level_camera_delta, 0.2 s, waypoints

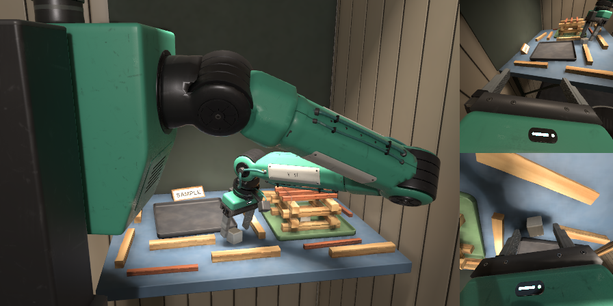R 16 467 962, -19 96 23, -77 0 -64, 70. L -473 398 1029, 83 24 50, 43 30 -85, 110. Base. Camera 510, 0 25 97, 100 0 0

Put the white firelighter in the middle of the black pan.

R498514503500500500486 L500500500500500500500 B500500500
